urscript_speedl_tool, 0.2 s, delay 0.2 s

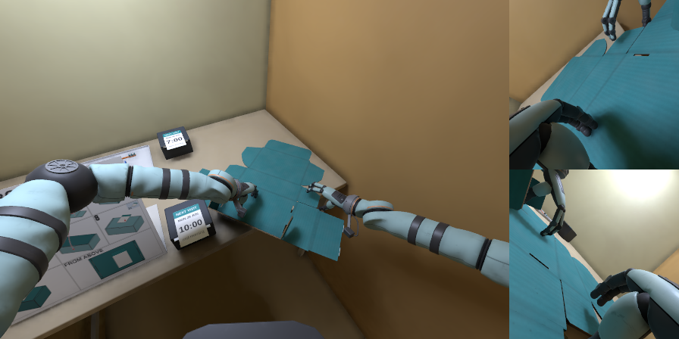R 218 574 403, -35 85 40, -56 -53 64, 63, tips 13 1 105, 18 77 105, 3 77 105. L -22 568 386, 1 100 1, -60 1 -80, 62, tips 12 -2 104, 18 -77 106, 4 -76 105. Base. Head -2 40. Camera 1383, 0 72 69, 100 0 0

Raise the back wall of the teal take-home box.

speedl(in_tool([0.018, 0.030, 0.021, 0.00, 0.00, 0.00]), a=5) # right
rq_move(57) # right
set_thumb([0.000, 0.000, 0.000]) # right
set_index([0.000, 0.000, 0.000]) # right
set_middle([0.000, 0.000, 0.000]) # right
speedl(in_tool([0.000, 0.000, 0.000, 0.00, 0.00, 0.00]), a=5) # left
rq_move(62) # left
set_thumb([0.000, 0.000, 0.000]) # left
set_index([0.000, 0.000, 0.000]) # left
set_middle([0.000, 0.000, 0.000]) # left
set_base([0.000, 0.000, 0.00])
set_head([0.00, 0.00])
